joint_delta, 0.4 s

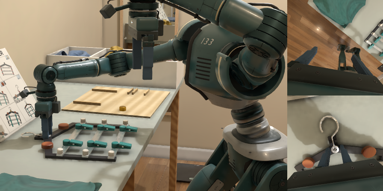R joints 70 25 -69 60 69 -91 48, 590 -201 22, 0 0 -100, -29 -96 0, 32. L joints 145 63 -115 104 -61 109 -140, 371 330 346, 0 0 -100, 0 -100 0, 110. Torso joints 346. Base. Camera 585 1377 556, -20 -95 -25, -98 20 2

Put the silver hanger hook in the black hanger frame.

R504501502504501494502504 B500500500
